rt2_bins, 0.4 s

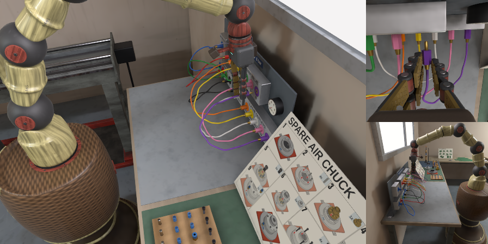R 682 -191 974, 8 -2 -100, -19 -98 1, 14. Base. Camera 255 -801 1506, 24 71 -66, 91 -40 -9

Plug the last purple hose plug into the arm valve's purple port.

0 137 128 129 117 131 128 255 128 128 128
